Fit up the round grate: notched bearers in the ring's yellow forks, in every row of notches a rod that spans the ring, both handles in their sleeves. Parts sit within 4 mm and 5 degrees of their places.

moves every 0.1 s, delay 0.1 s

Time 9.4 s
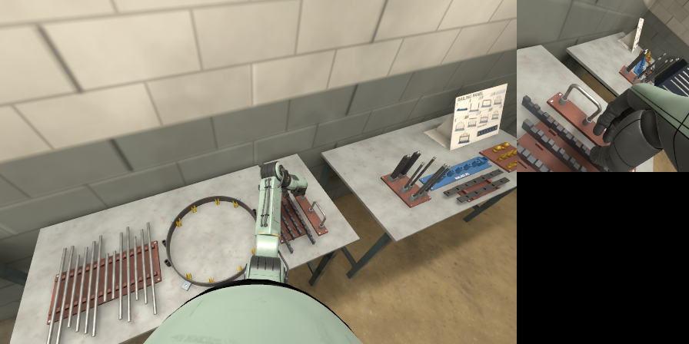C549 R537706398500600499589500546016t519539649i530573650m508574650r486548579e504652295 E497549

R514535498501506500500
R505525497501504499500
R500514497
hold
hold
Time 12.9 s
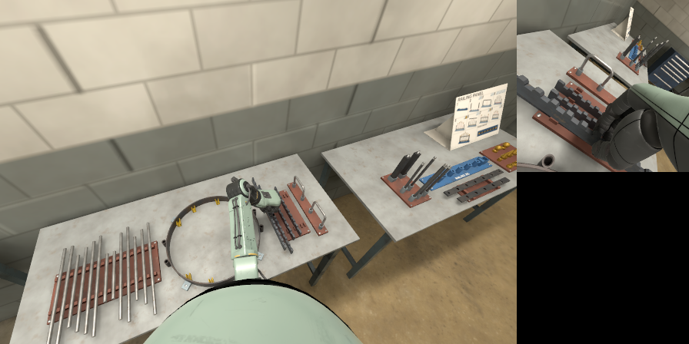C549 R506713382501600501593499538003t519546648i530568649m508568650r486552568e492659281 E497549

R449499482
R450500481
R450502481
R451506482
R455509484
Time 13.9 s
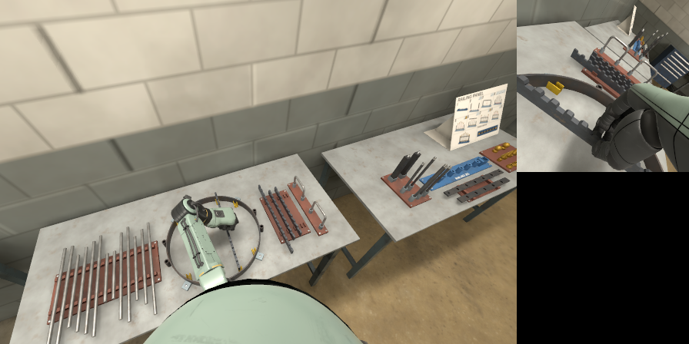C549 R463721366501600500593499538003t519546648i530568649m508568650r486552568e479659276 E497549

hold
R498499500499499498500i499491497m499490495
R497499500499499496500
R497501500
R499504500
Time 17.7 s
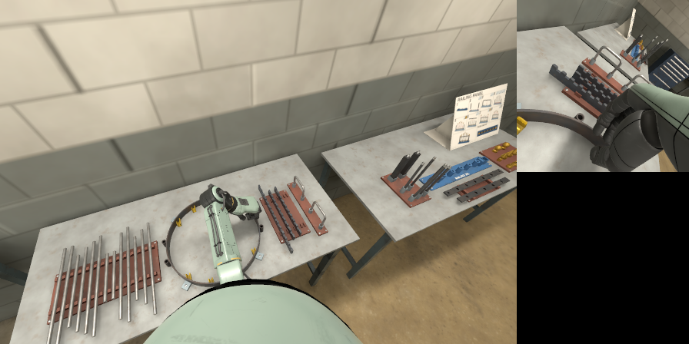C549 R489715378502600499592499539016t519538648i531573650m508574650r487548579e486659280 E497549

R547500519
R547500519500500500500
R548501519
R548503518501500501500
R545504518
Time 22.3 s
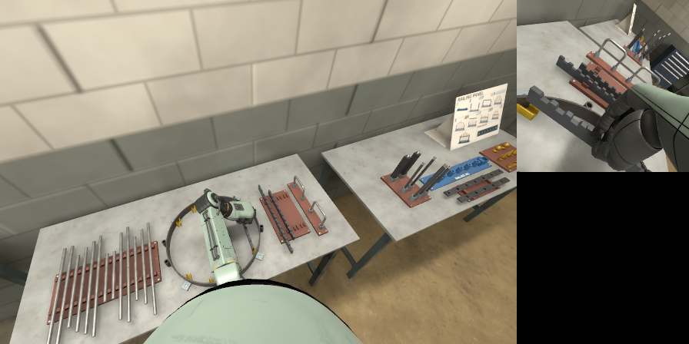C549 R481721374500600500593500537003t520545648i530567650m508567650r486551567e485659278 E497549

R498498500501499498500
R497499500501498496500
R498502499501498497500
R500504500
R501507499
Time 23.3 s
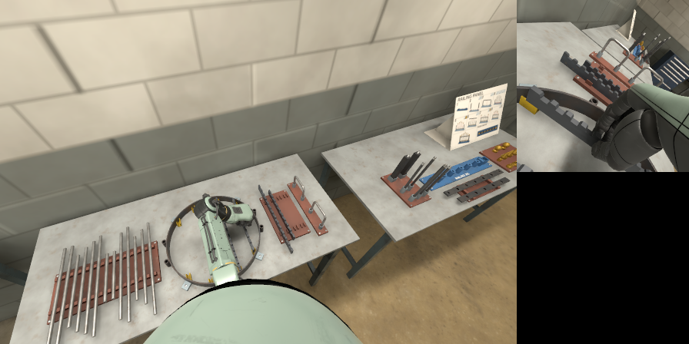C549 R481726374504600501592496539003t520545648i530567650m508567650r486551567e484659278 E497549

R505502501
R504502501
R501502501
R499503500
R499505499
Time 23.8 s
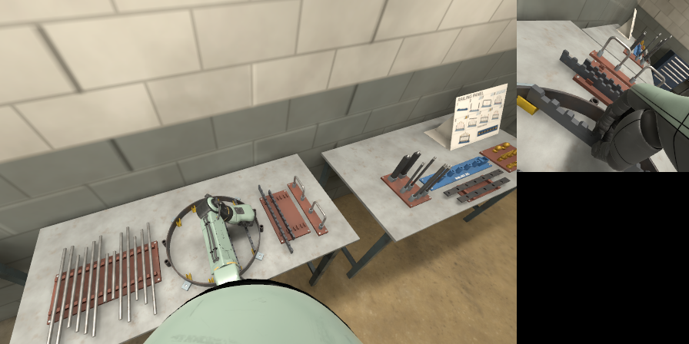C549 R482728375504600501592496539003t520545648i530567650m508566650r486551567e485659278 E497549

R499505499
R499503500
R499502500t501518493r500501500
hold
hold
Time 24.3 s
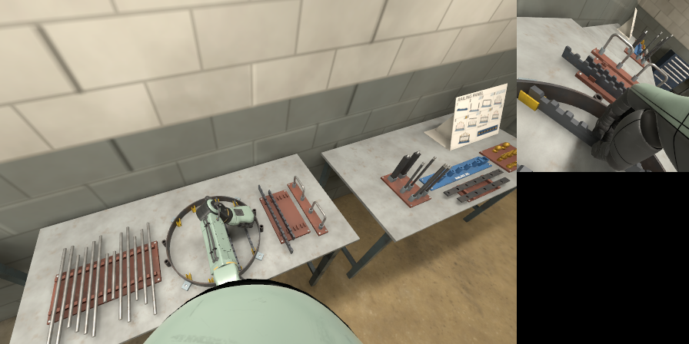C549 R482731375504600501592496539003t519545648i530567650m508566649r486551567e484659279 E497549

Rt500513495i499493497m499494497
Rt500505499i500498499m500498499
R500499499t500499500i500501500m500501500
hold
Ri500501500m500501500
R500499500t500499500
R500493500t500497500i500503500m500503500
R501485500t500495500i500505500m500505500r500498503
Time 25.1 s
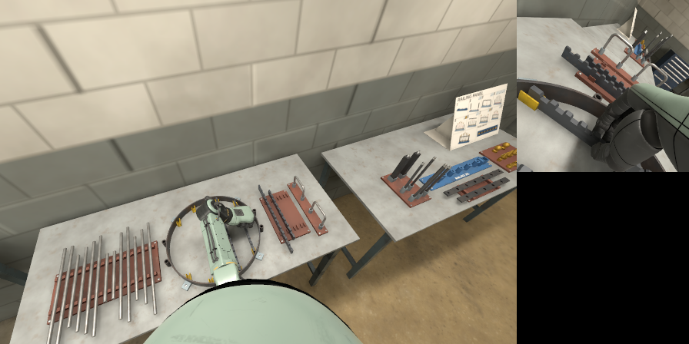C549 R482730375504600501592496539007t520543648i531569650m508569650r486552567e484659279 E497549

R505476501t500496500i500504500r500497507
R511471503t500498500r500497508
R524474509r500498507
R537481513499501501500r500499505
R543489515r500500504
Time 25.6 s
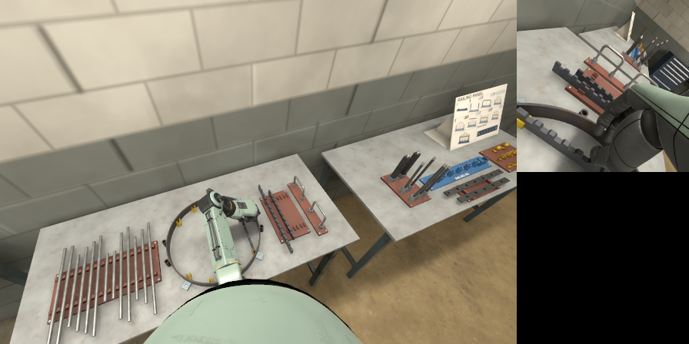C549 R488718377504600501592496539016t519538648i531573650m508573650r487548576e487660278 E497549

R545495516500501501500
R545499515
R545501515500500501500
R543504514
R538508513500501500500
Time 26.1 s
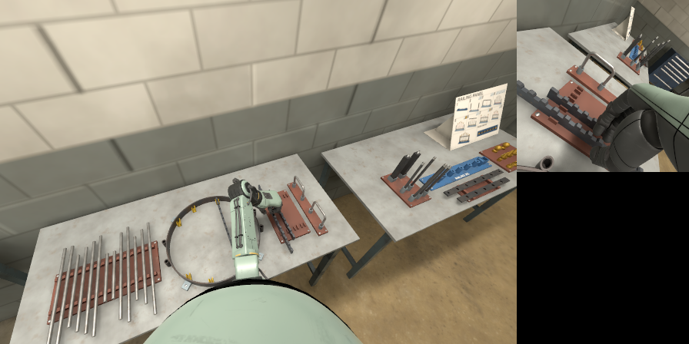C549 R512715385501600500592499538016t519538648i531573650m508574650r486548580e494658284 E497549

R527511509500501500500
R515512505
R506508502
hold
hold
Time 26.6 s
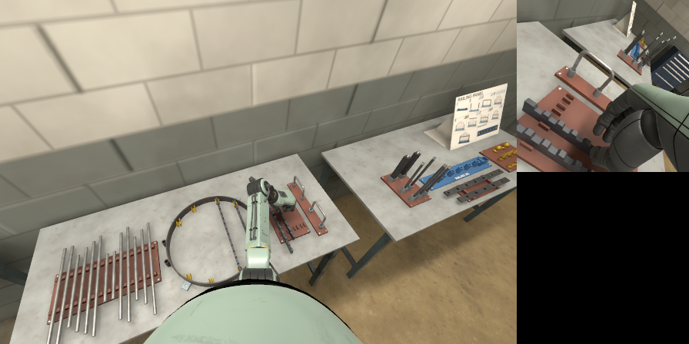C549 R525720389500600499593500538016t519538648i531573650m508574650r486548580e498656288 E497549

hold
R500510499
R500519499t500501500i500498500m500498500
R499518500t500504500i500495500m500495500
R499513501i500495500m500495500
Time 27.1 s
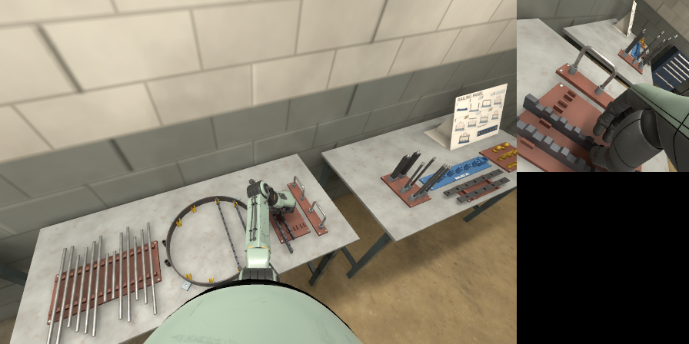C549 R525725389500600500593500538016t519538648i531573650m508573650r486548580e498656289 E497549

R500509500t500504500i500494500m500494500
Rt500504500i500494500m500494500
R500501500i500499500m500499500
Rt500502499i500497498m500498498
Rt501510497i499494498m499495497r500500497
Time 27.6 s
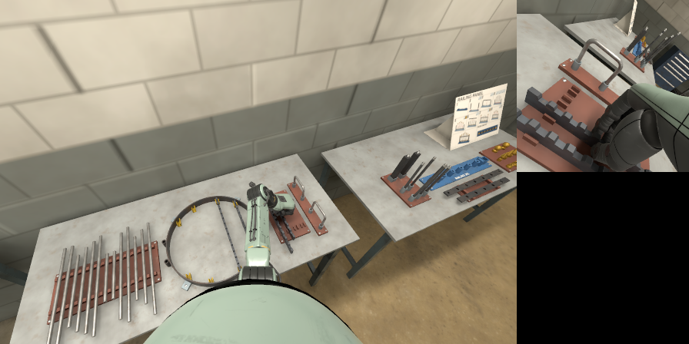C549 R525729390500600500593500538005t520543649i531567651m508567651r486548580e498656290 E497549

Rt502517494i498490497m499491496r500500496
Rt502519493i497490496m499490495
Rt502520493i498490496r500500497
Ri498490496r500500497
Rm499491496r500500497
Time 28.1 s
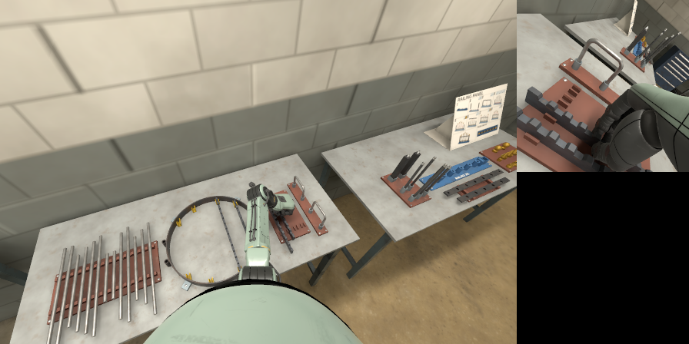C549 R525729390500600500593500538003t519544648i531566650m508566649r487548575e498656289 E497549

R500496499r500501497
R500490499r500501497
R500479501
R497469500r500501497
R482469493
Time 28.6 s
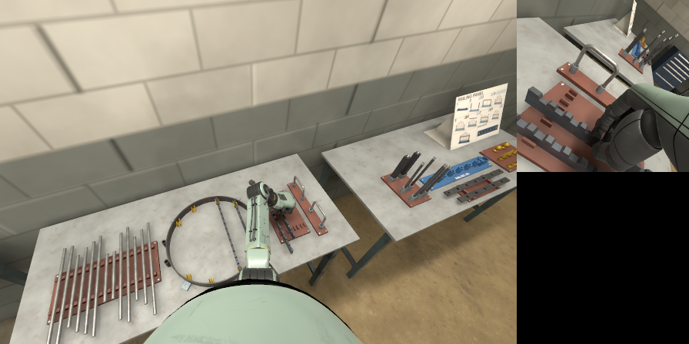C549 R525723389500600500593500538003t519544648i531566650m507566650r486550571e498656288 E497549

R466473487
R457482483r500501498
R453489483
R451496482
R452497482
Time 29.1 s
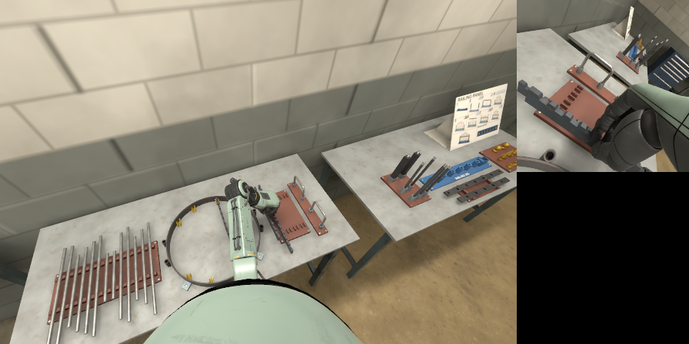C549 R504713382501600500593499538003t519544648i531566650m507566650r486551567e493659281 E497549

R452499481
R452499482
R451499482
R451499482
R451499482
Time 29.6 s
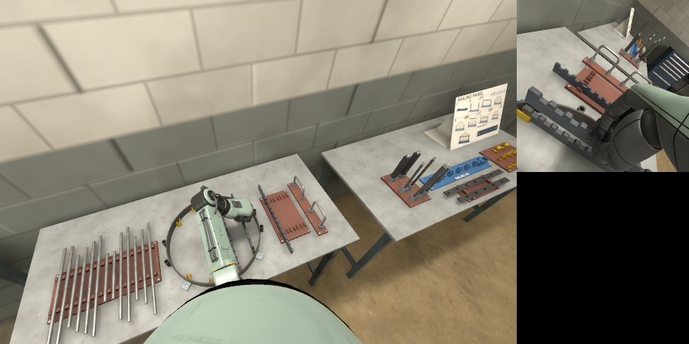C549 R477713371501600500593499538003t519544648i531566650m507566650r486551567e485660276 E497549

R452499482
R452499482
R451498482
R451498481
R451499482
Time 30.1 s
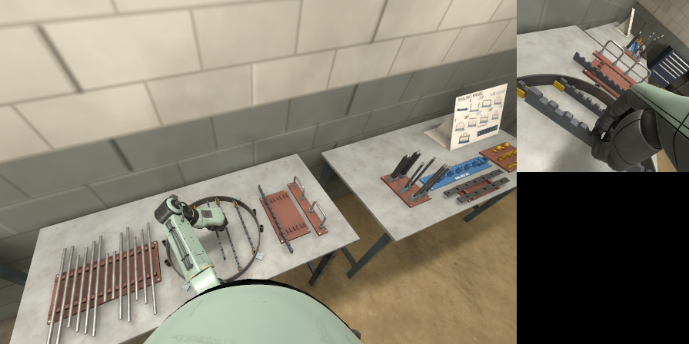C549 R450713361501600500593499538003t519544648i531566650m507566650r486551567e476659276 E497549

R452501482
R453502482
R455506482
R459510484
R472513490
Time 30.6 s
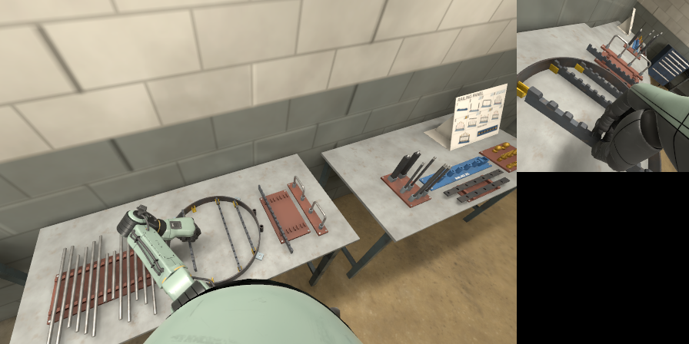C549 R424716351501600500593499538003t519544648i531566650m507566650r486551567e462654277 E497549

R485513495
R494508498
R499501499
hold
hold
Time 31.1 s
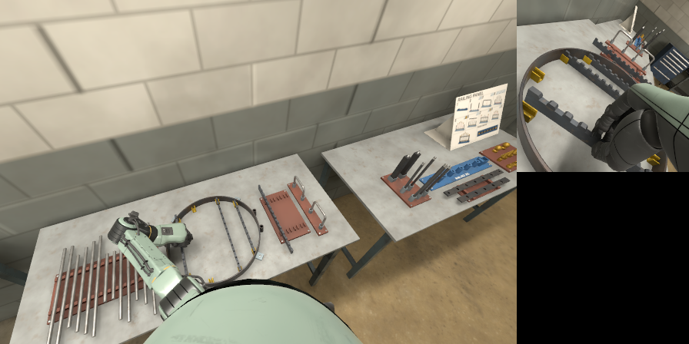C549 R418721348500600500593500538003t519544648i531566650m507566650r486551567e456651278 E497549

R501498501500500499500
R502499502501500497500
R502501501
R501504500500501499500
R500507500
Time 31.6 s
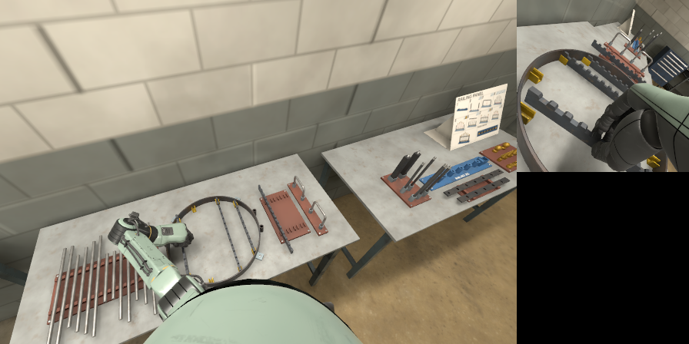C549 R419722349503600501593497537003t519544648i531566650m507566650r486551567e456650279 E497549

R499508500
R500508499
R500506499
R498503499
R496501499
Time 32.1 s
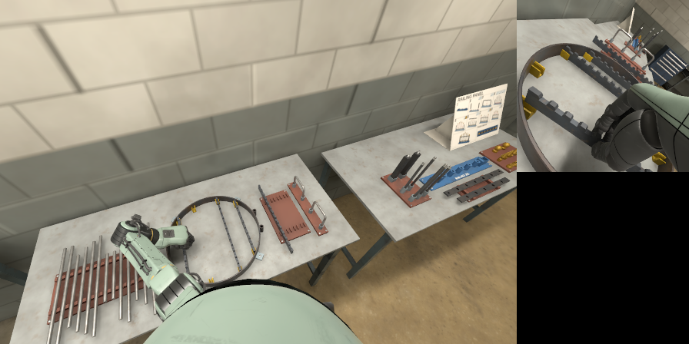C549 R418726349504600500593497537003t519544648i531566650m507566650r486551567e454649280 E497549

R496502498
R497501499
R499501500
R501503500
R501505500
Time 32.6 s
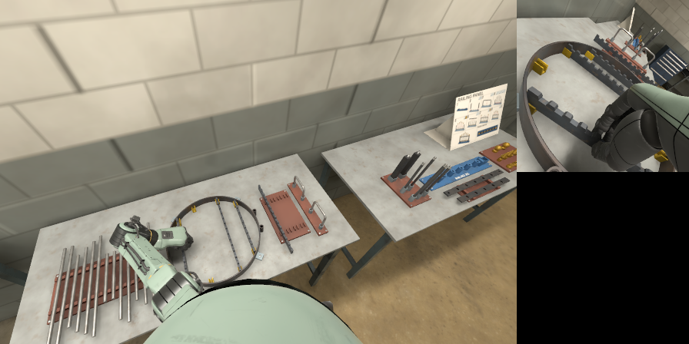C549 R417728348504600500593497537003t519544648i531566650m507566650r486551567e452648280 E497549

R501505500
R501504501
R501502500
hold
R501500499
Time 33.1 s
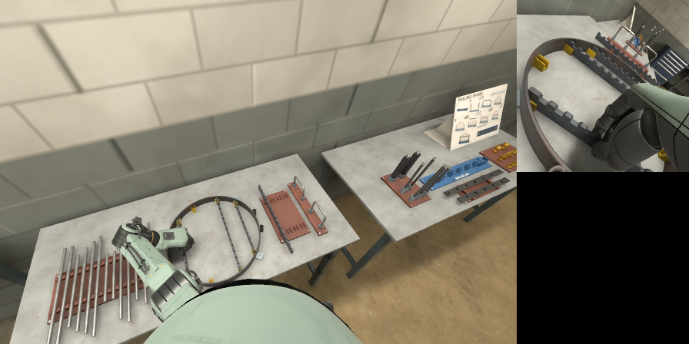C549 R417731349503600500593497537003t519544648i531566650m507566650r486551567e452647281 E497549

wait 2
Rt501510497i499494498m500495498
Rt500499500i500499500m500499500
R500499500i500501500m500501500
hold
Rt500500499i500501500m500501500
R500499500i500502500m500501500
R501491500t500496500i500506500m500506500r500500501
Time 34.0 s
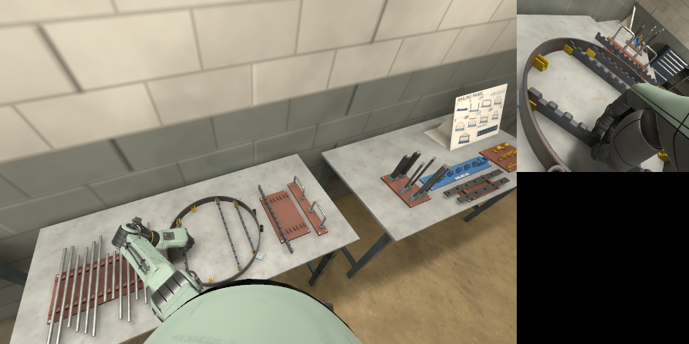C549 R417730349503600500593497537007t519542648i531567650m507568650r486551567e452647281 E497549

R502482501t500495500i500506499r500498506
R510474504t500495501i500505500
R521470508t500499501i500502500r500499506
R535476513t500501500r500499507
R546485517m501500500r500499506
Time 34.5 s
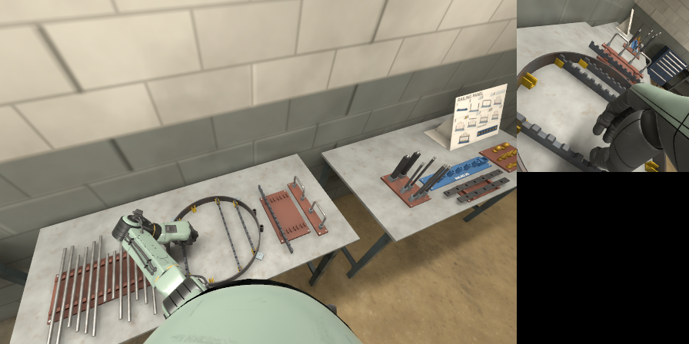C549 R424718351503600501593497537018t519537649i531574650m507573650r486549574e458651279 E497549

R551493519500499500500
R552496519r500500502
R551498519500500500500
R551500519
R551500519
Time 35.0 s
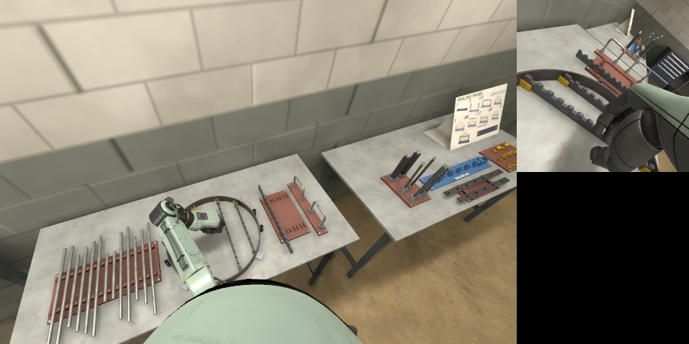C549 R452715362502600500593498538016t519538648i531574650m508573650r487548580e473658277 E497549

R551500519501500500500
R551500519
R551501519500500500500
R551500519500500500500
R551500520
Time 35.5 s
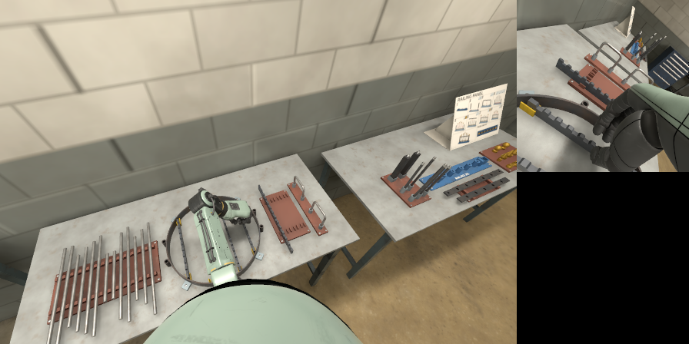C549 R481715373501600499593500538016t519538648i531574650m508573650r487548580e484660277 E497549

R550501519501500500500
R550502519
R549505519501500500500
R546508518
R534511513
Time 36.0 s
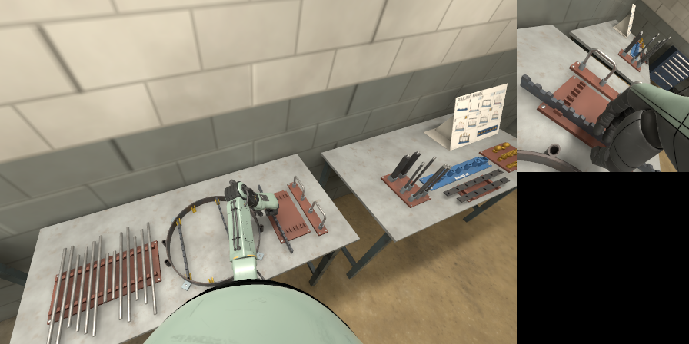C549 R508717383499600500593501538016t519538648i531574650m508573650r487548580e492659282 E497549

R521511508
R509507504
hold
hold
hold
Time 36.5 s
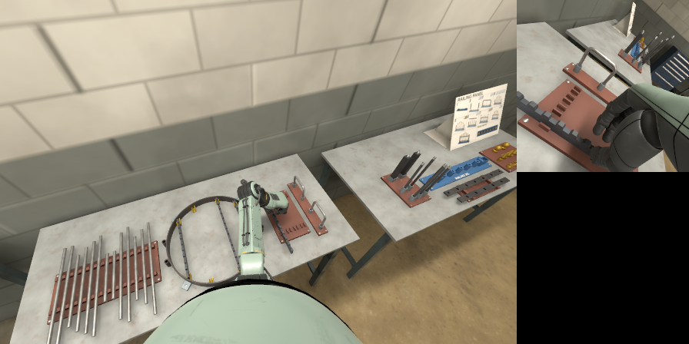C549 R517720386500600500593500538016t519538648i531574650m508573650r487548580e496658285 E497549

R500501500
R500506500
R500514500
R501517501t500502501i500496500m500496500
R501516500t500504501i500495500m500494500
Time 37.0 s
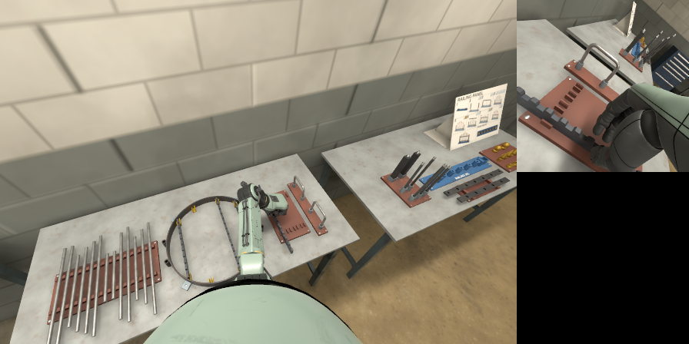C549 R517724386500600500593500538016t519538648i531574650m508573650r487548580e496658285 E497549

R500512500t500504500i500495500m500494499
R499506500t500506500i500494500m500494500
R499502500t500506500i500494500m500494500
Rt500501500i500494500m500499500
Rt501507497i499496498m499496497r500500499
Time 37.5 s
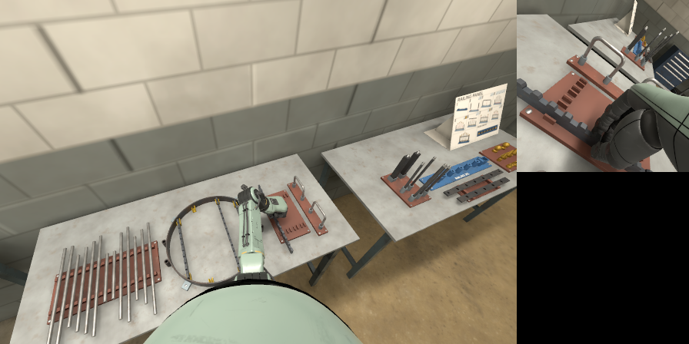C549 R517729386500600500593500538005t519543650i532567651m509567651r487548580e495657286 E497549

Rt502515494i498493496m499493495r500500496
Rt503522491i497491495m499490494
R500500500t503521492r500500496
Rt503520493m499490496r500500497
Rr500500497
